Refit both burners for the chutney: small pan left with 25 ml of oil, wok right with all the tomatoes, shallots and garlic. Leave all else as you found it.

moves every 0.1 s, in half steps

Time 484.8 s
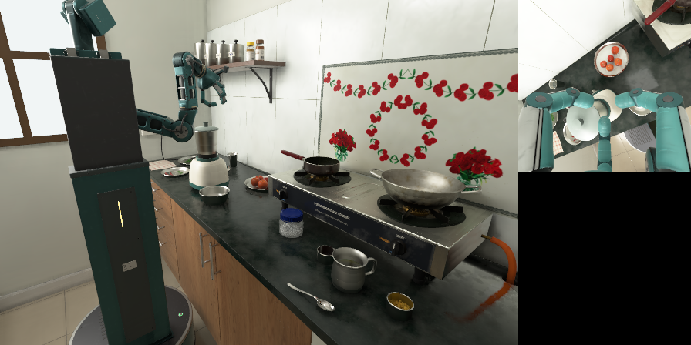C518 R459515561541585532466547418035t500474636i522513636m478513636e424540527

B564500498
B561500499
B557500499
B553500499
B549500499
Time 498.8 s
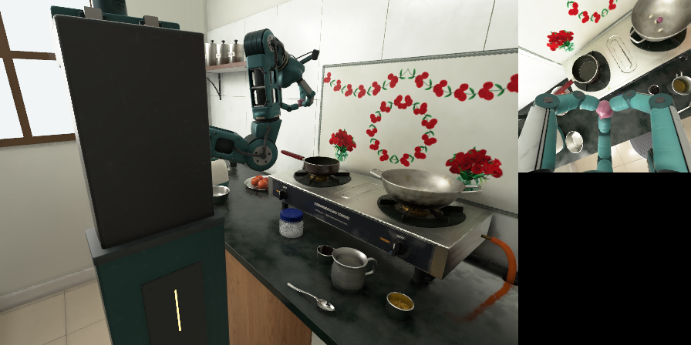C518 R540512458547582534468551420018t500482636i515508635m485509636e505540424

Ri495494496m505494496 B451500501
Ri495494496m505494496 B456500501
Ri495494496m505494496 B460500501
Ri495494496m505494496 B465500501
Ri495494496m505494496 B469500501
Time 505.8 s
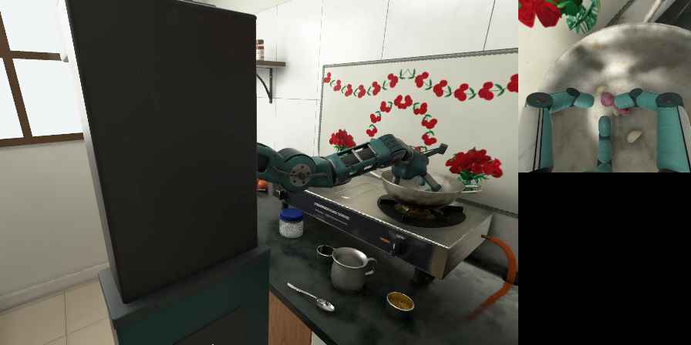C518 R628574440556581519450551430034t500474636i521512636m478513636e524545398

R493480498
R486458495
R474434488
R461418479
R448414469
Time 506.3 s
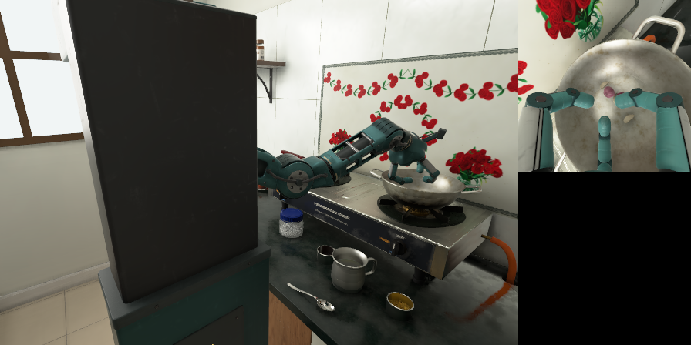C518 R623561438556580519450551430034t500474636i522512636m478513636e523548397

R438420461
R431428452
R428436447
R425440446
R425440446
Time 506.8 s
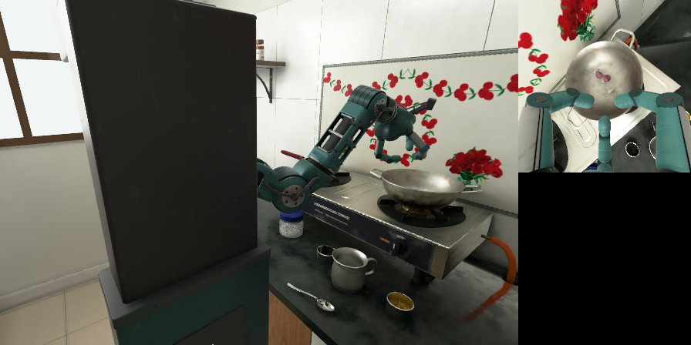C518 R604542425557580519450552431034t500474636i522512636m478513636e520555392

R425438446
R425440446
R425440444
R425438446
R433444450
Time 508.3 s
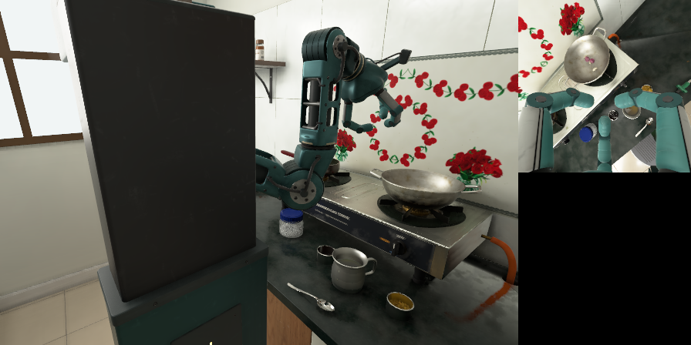C518 R575520406556581519449551430034t500474636i522512636m478513636e525547383

B521500499
B526500499
B530500499
B535500499
B540500499
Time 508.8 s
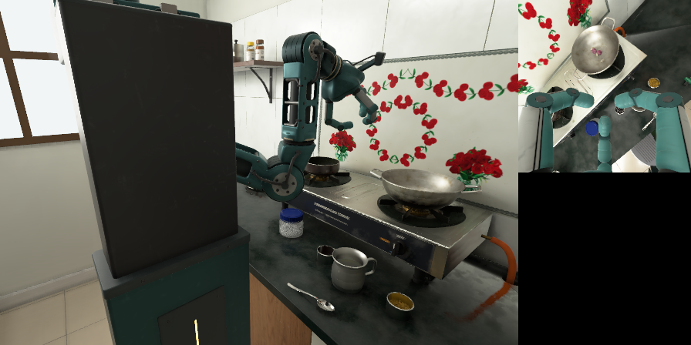C518 R566519417556581519449551431034t500474636i522512636m478513636e516547394

B544500499
B548500499
B552500499
B556500499
B559500498
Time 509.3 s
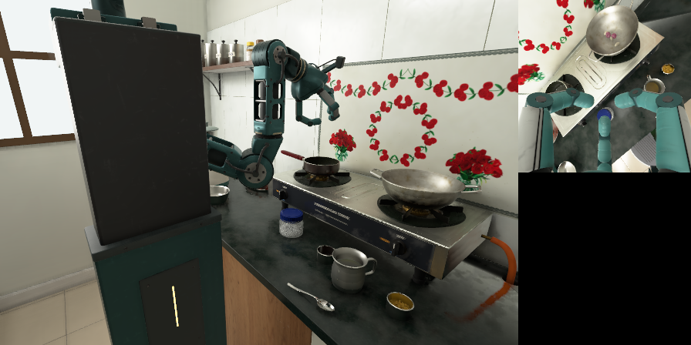C518 R550519438556581518449551431034t500474636i522512636m478513636e500547415

B562500498
B565500498
B568500498
B570500498
B571500498
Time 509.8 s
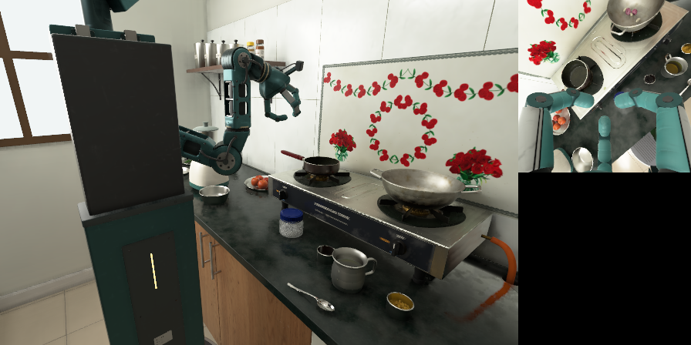C518 R529519465556581518449551431034t500474636i522512636m478513636e478547442

B573500498
B574500498
B576500498
B576500498
B576500498
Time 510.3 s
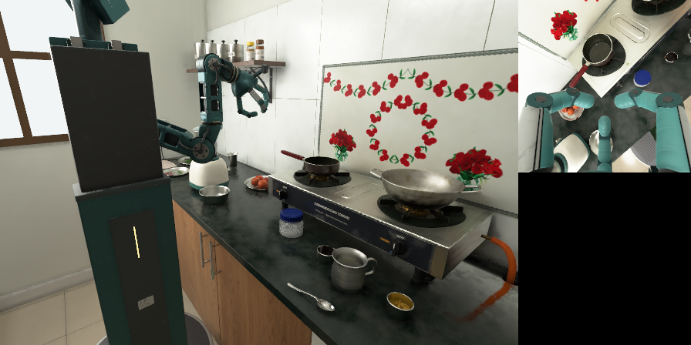C518 R505519497556581518448551431034t500474636i522512636m478513636e454547474

B575500498
B575500498
B574500498
B573500498
B571500498
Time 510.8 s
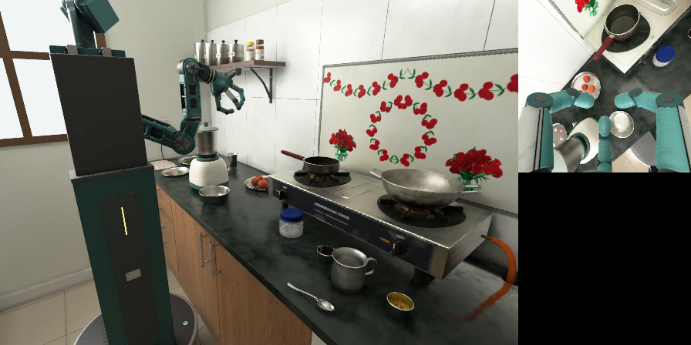C518 R481519528556581517448551432034t500474636i522512636m478513636e431547506

B568500499
B566500499
B564500498
B561500498
B558500499
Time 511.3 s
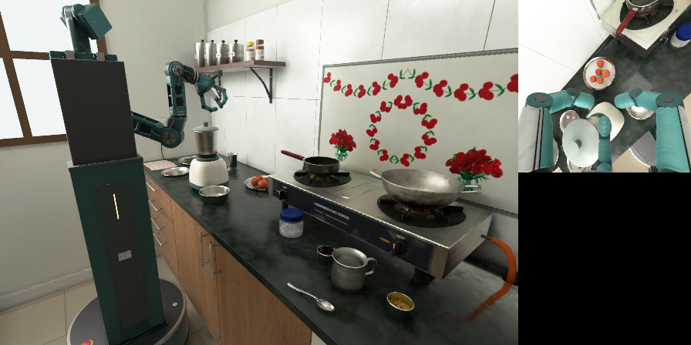C518 R461519556557581517447551432034t500474636i522512636m478513636e410547534

B554500499
B550500499
B546500499
B543500499
B538500499
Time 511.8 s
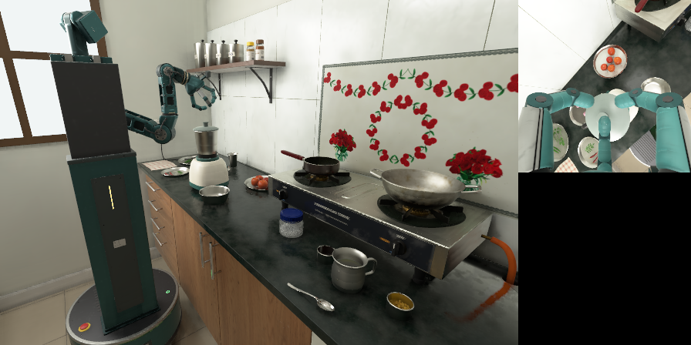C518 R445519577557581517447551432034t500474636i522512636m478513636e394547555

B533500499
B528500499
B524500499
B519500499
B514500500
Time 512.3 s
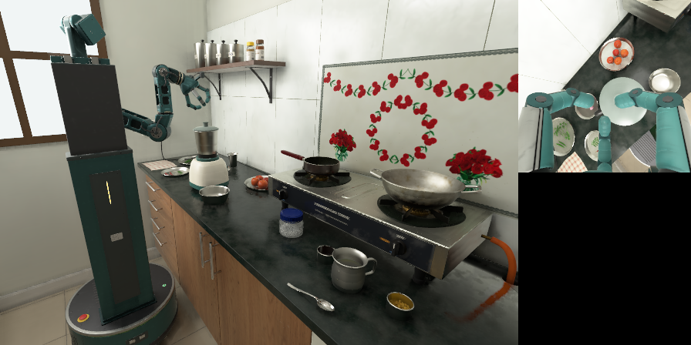C518 R437519589557581516447551432034t500474636i522512636m478513636e386547567

B508500500
hold
hold
hold
hold
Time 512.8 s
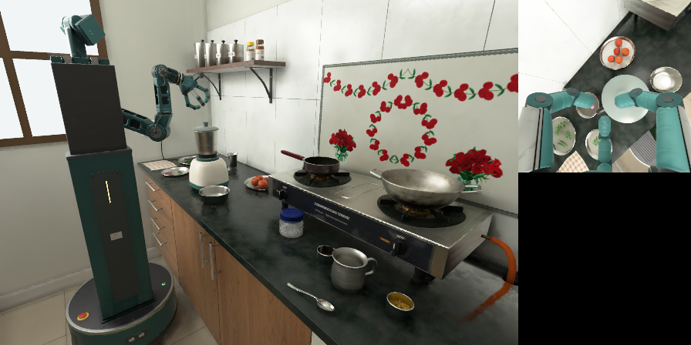C518 R436519590557581516447551432034t500474636i522512636m478513636e385547568

hold
R497500526499498502500
R498500552495498505500
R499500579492496510500
R498500598491496513500
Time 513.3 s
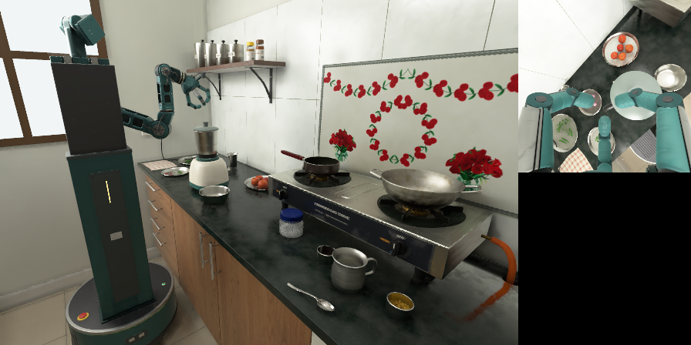C518 R435520600553584515446547430034t500474636i522512636m478513636e385545577

R495506605489496513500
R495518603489494513500
R495534595490494515500
R496552586490494515500
R500570570490494515500
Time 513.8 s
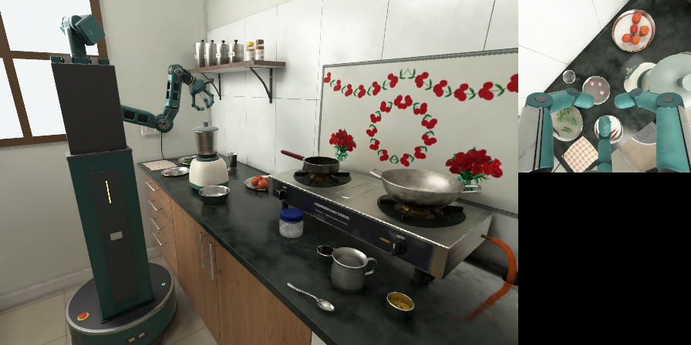C518 R434527626540591508444531423034t500474636i522512636m478513636e380542598

R500586554490494515500
R500594537491494513500
R499600525491494513500
R499602519491494513500
R500602516491494513500
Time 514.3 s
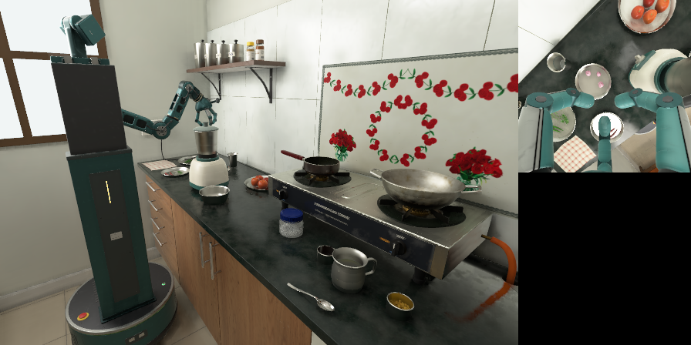C518 R434553636527596501445516418034t500474636i522512636m478513636e373552602

R500604516493494512500
R500604516493494512500
R498604517491494513500
R498602517491494513500
R500602516491496513500
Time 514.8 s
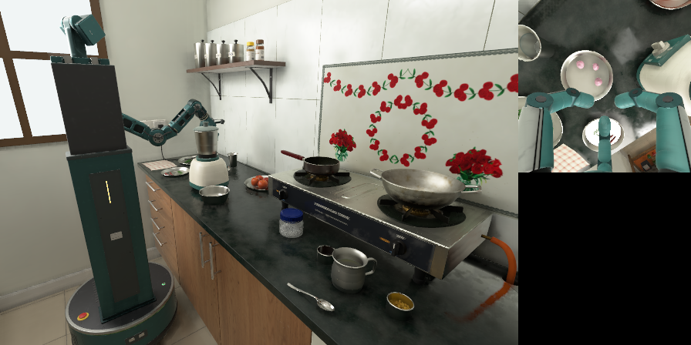C518 R433581640514599494449502414034t500474636i522512636m478513636e368560601

R500602516493496512500
R500592515492496510500
R499580513494496508500
R501560510495496505500
R502542506497498505500
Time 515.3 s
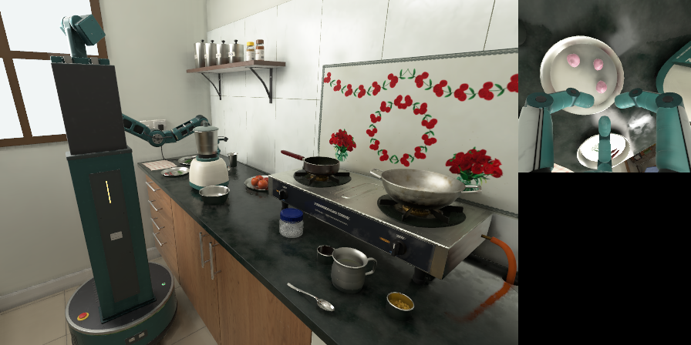C518 R433604644505599487452491413034t500474636i522512636m478513636e367561603

R501526504
R501516502501498502500
R500508500
R500502500
hold
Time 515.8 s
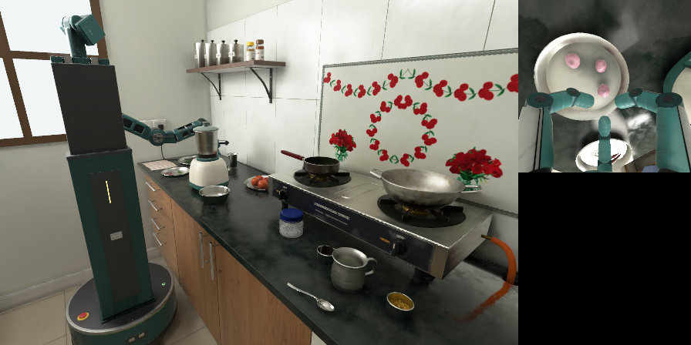C518 R433608644503599487453490412034t500474636i522512636m478513636e367560603

hold
R499520498499508498500t500499500i501501500m499501500
R499540496499514498500
R497552497499514498500
R499550498501510498500
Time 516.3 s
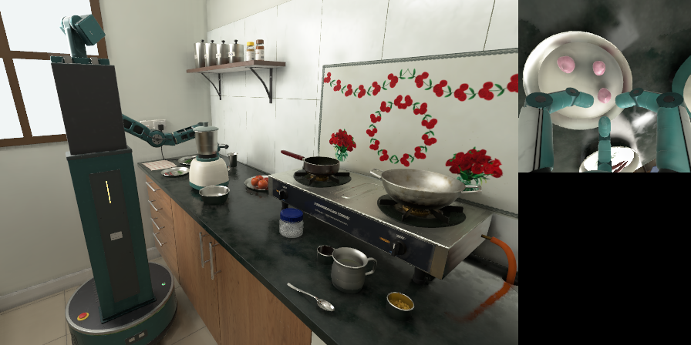C518 R433615644503599486446490416036t500474636i523513636m477513636e366562603

R499544496501506498500
R501532496
R499522498
R500514500500500500500
hold
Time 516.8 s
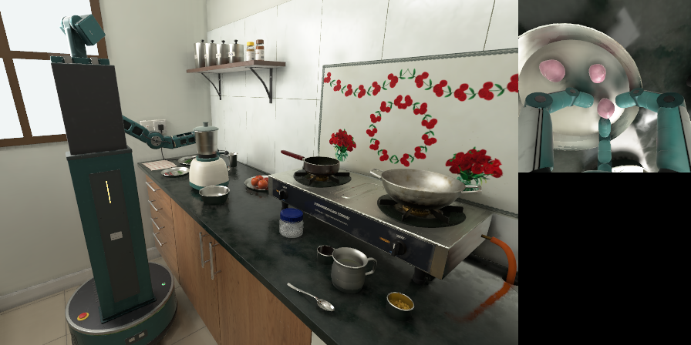C518 R433623643504599486444491418036t500474636i522513636m477513636e365564602

R500502500
hold
Ri501500501
hold
hold
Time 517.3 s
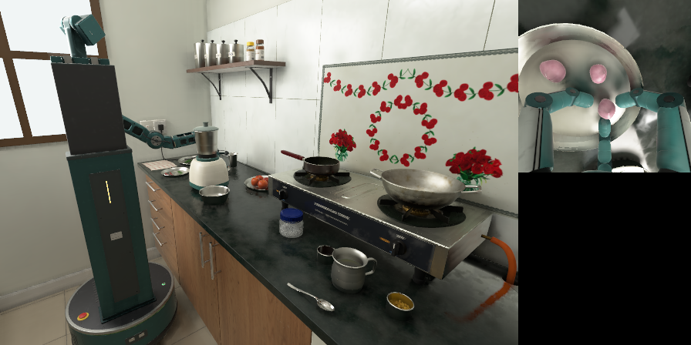C518 R433623643504599486444491418036t500473636i523513636m477513636e365564602

Rt500505500i496498500m504498500
hold
R500502500i496497500m504498500
R500502500t500503500i496497500m504498500
Ri496498500m504498500
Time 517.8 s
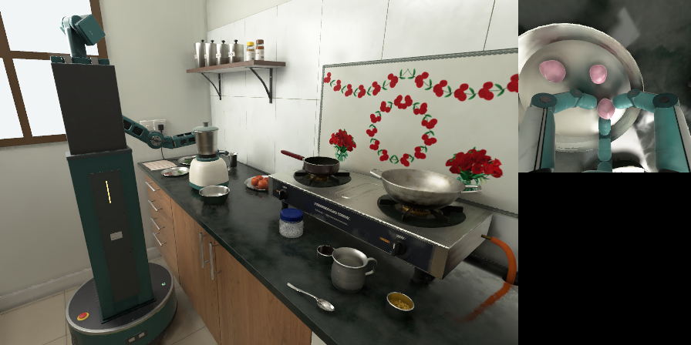C518 R433624643504599486444491418027t500479636i519511637m481511636e365564602

Rt500503501i500500499m499500500
Rt500503501i501500500m499500500
Rt500500499i497499499m502499499
Rt500501498i494496497m507496496
Rt500502497i491495495m510494494
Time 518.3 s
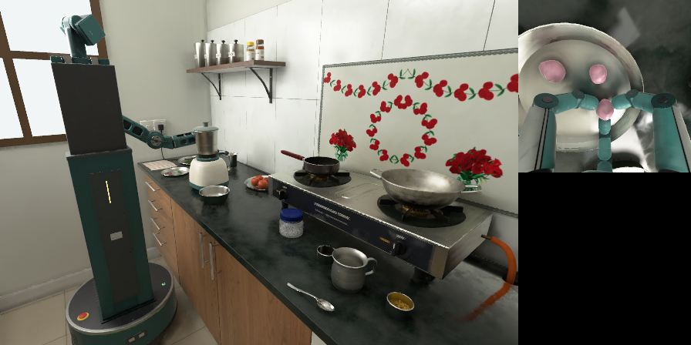C518 R433624643504599486444491418022t500481635i516509636m483510636e365564602

Rm508495495
R499486502t500504498m507496497
R499460502i495497497m505497498
R499430502t500505498
R498406501503500497500
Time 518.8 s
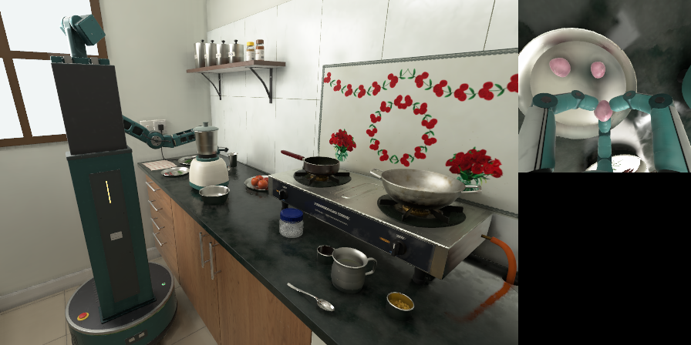C518 R433616644504599487444491418018t500481635i514508635m486508635e365564602

R495392497506500492500
R493388489508500490500
R492388486509500489500
R493390483511500487500
R493390481513500486500
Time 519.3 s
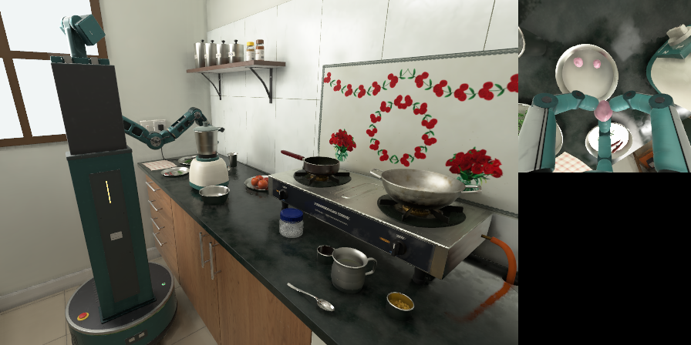C518 R432586641514599495444504417018t500481635i514508635m486508635e365565601

R493392481513500486500
R493390483511500487500i495496498m503497498
R493390483511500487500i496496498m503496498
R493390483513500486500i496496497m503496497
R493390483513500486500i496496497m503496497
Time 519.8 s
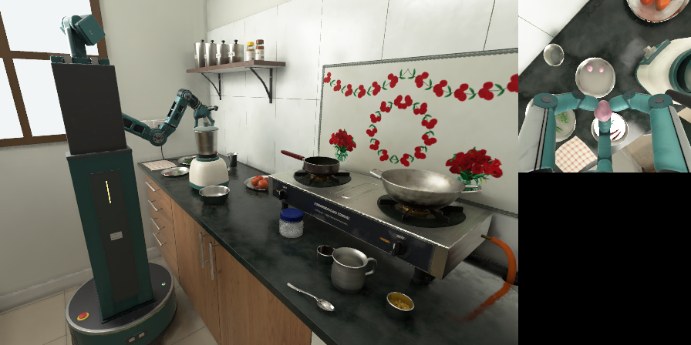C518 R430557637528596507446522419017t500482635i514508635m486508635e370559600

R491388484511500487500i496496497m503496497
R491392482511500487500i496496497m503496497
R490392480512500484500i496496497m503496497
R489394474512498484500i496495497m503496497
R483398461514498484500i496495497m503496498
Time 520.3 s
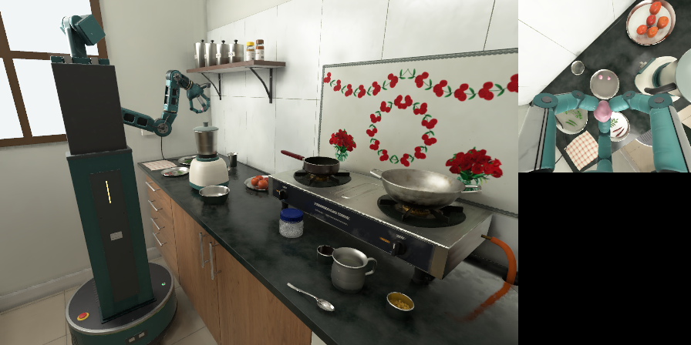C518 R428527632541589518451538422017t500482635i514508635m486508635e378546600

R479408446516500483500i497495497m503496498
R474432436514500482500t500505497i497496498m503495498
R474464435510498485500i497496498m503495498
R481486451508498492500i497496498m503495498
R490498478503500497500i497495497m504495497
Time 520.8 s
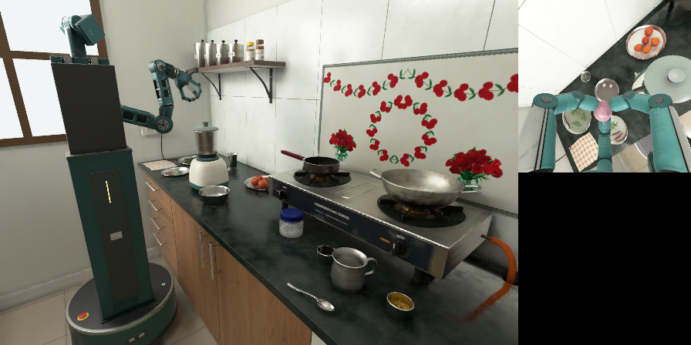C518 R422512617553580528458554427018t500482635i514508635m485509636e384541588

Ri497495497m504494496
Rt500504497i498496498m503495497
Rt500503498i500497499m502496498
Ri500497500m502495498
R501498498i500497499m503495497
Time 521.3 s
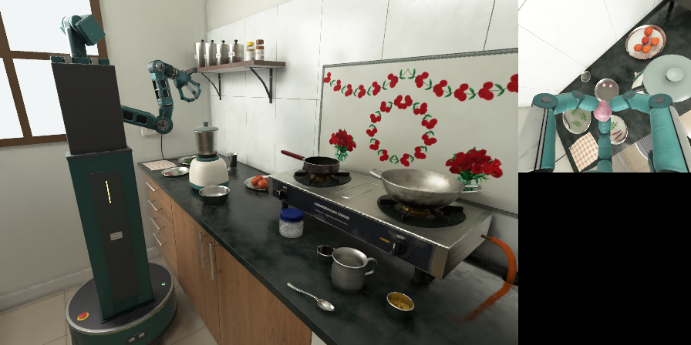C518 R422512617553580528458554427020t500481635i514508635m484510637e384542588

R501498498i499497499m504495497
Ri499497499m504495497
Ri499497499m504494497
Ri499497499m504494496
Ri499497499m504494496
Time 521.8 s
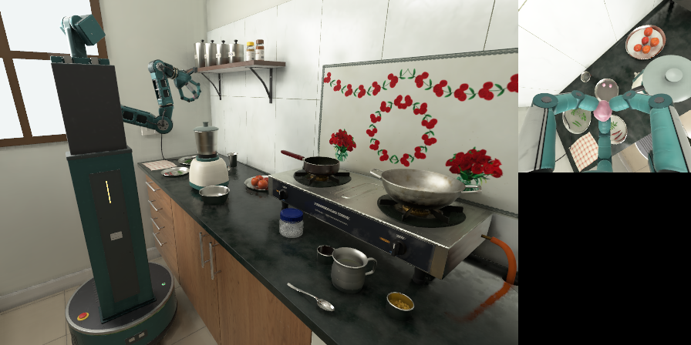C518 R422512617553580528458554427020t500481635i514508636m483510637e384541588

Ri499497499m504494496
Ri499497499m504494497 B498500499
Ri499497499m504494497 B493500499
Ri500497499m504494497 B488500500
Ri500497499m504494496 B483500501
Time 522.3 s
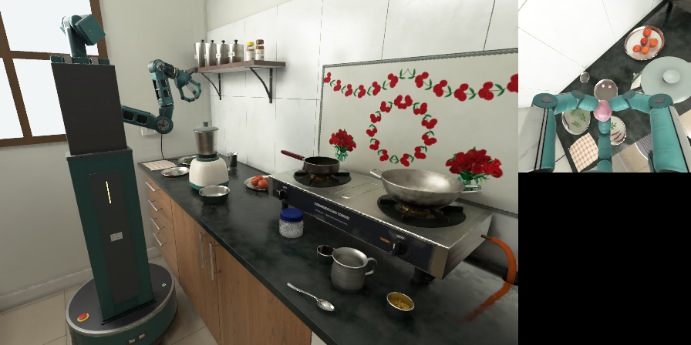C518 R423512615554580528458554427020t500481635i514508636m483510636e386541585

Ri500497499m504494496 B477500500
Ri500497499m504494496 B472500500
Ri500497499m504494496 B468500500
Ri500497499m504494496 B464500501
Ri500497499m504494496 B459500501
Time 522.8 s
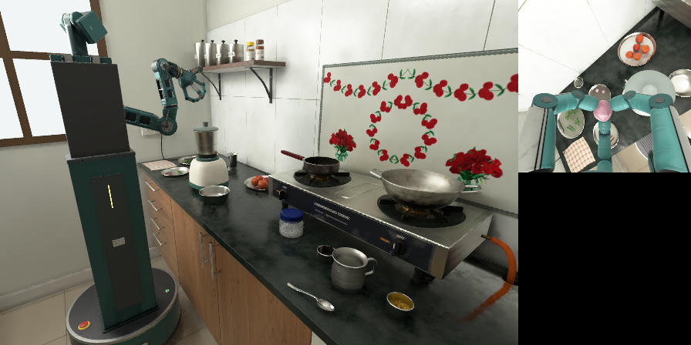C518 R432512602553580528458554427020t500481635i515508636m483510636e395541573

Ri500497499m504494497 B455500501
Ri500497499m505495497 B451500500
Ri500497500m505495497 B447500500
Ri500497500m505494497 B444500500
Ri500497500m505494497 B440500500
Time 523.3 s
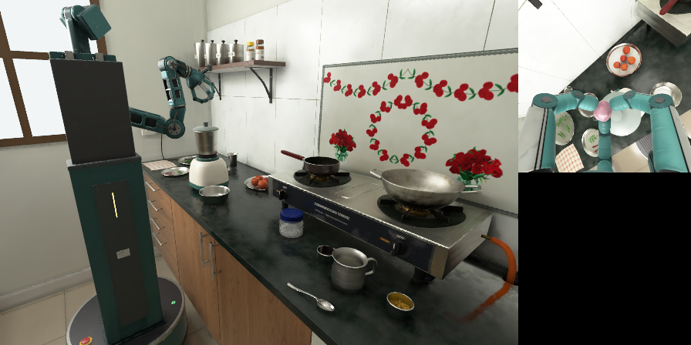C518 R448512580553580528458554427020t500481635i515508636m483510636e410541551

Ri499497499m505494496 B437500500
Ri499497499m505494496 B434500501
Ri500497499m505494496 B432500501
Ri500497499m505494496 B430500501
Ri500497499m505494496 B428500500
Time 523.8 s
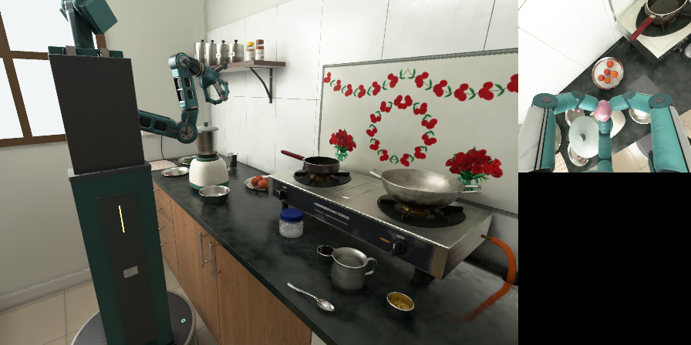C518 R469512551553580528458554427020t500481635i515508636m483510636e431541522

Ri500497499m505494496 B427500500
Ri500497499m505494496 B425500500
Ri500497499m505494496 B424500501
Ri500497499m505494496 B424500501
Ri500497499m505494496 B425500501
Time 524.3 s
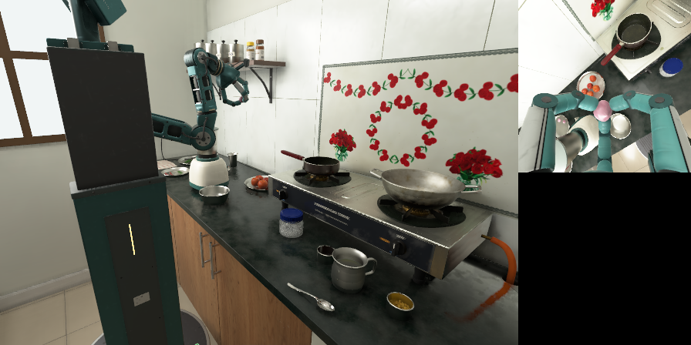C518 R492512519553580528458554427020t500481635i515508636m483510636e455541490

Ri500497499m505494496 B425500500
Ri500497499m505494496 B425500500
Ri500497499m505494496 B425500500
Ri500497499m505494496 B427500501
Rt500503499i500497500m505494496 B429500501
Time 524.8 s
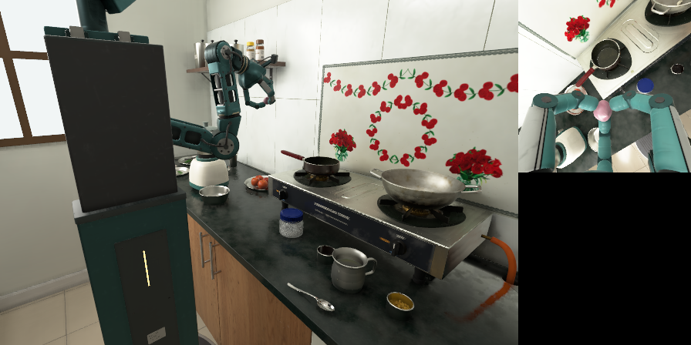C518 R516512486553580528458554427020t500481635i515508635m484510636e478541457

Ri500497500m505494496 B431500500
Ri500497499m505494496 B433500500
Ri499497499m505495496 B436500500
Ri500497499m505495496 B438500501
Ri500497499m505495496 B441500501
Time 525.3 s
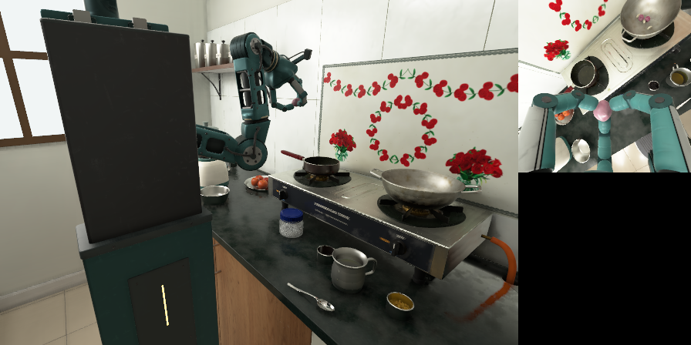C518 R537512458553580529459554427020t500481635i515508636m484509636e499541429

Ri500497499m505495496 B445500500
Ri500497499m505495496 B449500500
Ri500497499m505495496 B452500500
Ri500497500m504495497 B456500501
Ri500497500m504495497 B461500500
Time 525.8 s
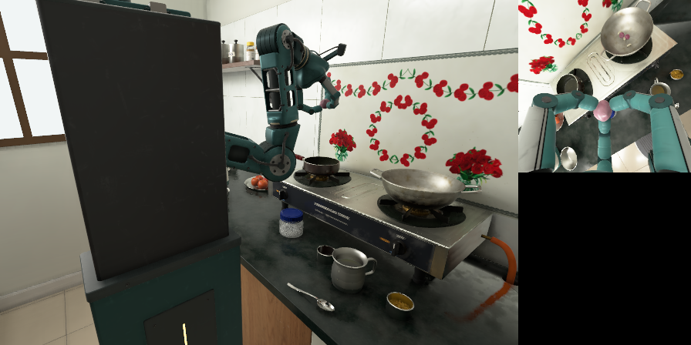C518 R553512436553580529459554427020t500481635i515508636m484509636e515541407

Ri500497500m504495497 B465500500
Ri500497499m504495497 B470500500
Ri500497499m504495497 B475500500
Ri500497499m504495497 B480500500
Ri500497499m504495497 B485500500
